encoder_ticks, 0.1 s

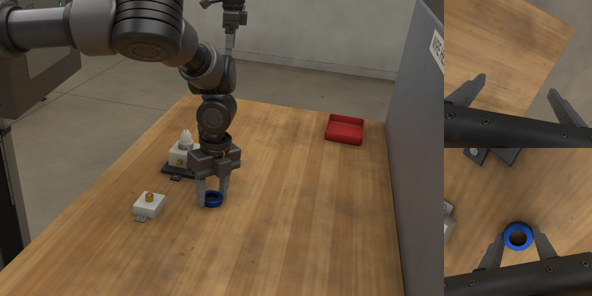R joints 103 10 -129 94 -53 11 -136, 535 -131 16, 0 0 -100, 78 62 0, 48. L joints -50 137 49 99 -74 26 139, 521 389 215, 0 0 -100, 0 100 0, 110. Torso joints 760. Base. Camera 603 -946 575, -6 88 -47, 99 10 6
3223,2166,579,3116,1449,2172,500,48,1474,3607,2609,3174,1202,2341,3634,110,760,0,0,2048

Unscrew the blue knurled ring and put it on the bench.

3220,2166,578,3115,1450,2170,499,64,1474,3608,2609,3174,1202,2341,3634,110,760,0,0,2048
